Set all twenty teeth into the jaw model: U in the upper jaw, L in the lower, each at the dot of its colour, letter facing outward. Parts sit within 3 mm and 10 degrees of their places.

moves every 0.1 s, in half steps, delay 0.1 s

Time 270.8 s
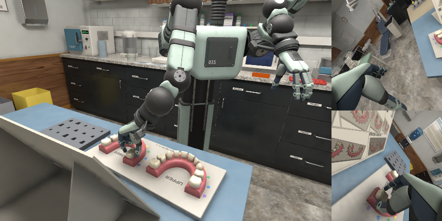C523 R476585371501600500414501551020t512517604i512562605m506537559r491535552e515485404 L590543385500600501480499598081t513510603i518411604m503411605r489410602e627457449

R506440510t501499500m500500502
R512428522
R518424532
R526426542
R526438544
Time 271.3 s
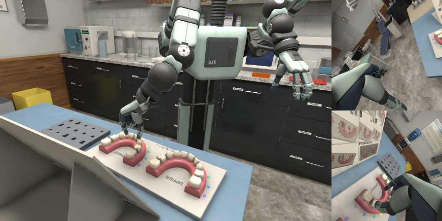C523 R479567375501600500414501551021t513516604i512563605m506537562r491534555e519469414 L590543385500600501480499598081t513510603i518411604m503411605r489410602e627457449

R522452536
R514466526
R510478516
R506486512
R504490510
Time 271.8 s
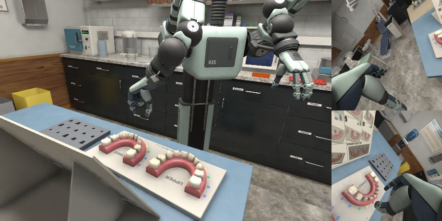C523 R483557382501600500414501551021t513516604i512563605m506537562r491534555e521462422 L590543385500600501480499598081t513510603i518411604m503411605r489410602e627458449

R504492508
hold
hold
hold
hold
